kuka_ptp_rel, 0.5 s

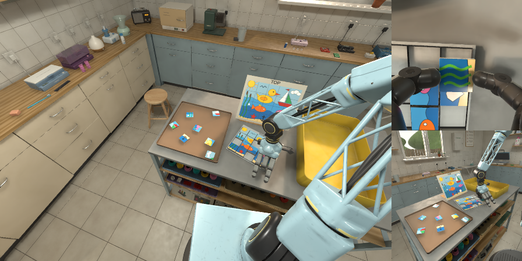R joints 41 37 37 132 -58 41 -107, 482 -124 47, -15 -19 -97, -88 48 4, 41, tips 0 -33 158, 30 114 166, 0 31 160, -30 116 164. Torso joints 578. Base. Camera 15 213 844, 62 9 -78, 14 -99 0

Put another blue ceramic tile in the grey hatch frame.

PTP_REL {A1 -0.14, A2 1.06, A3 -1.63, A4 0.38, A5 -1.92, A6 -1.53, A7 1.27}
GRIP(26.2)
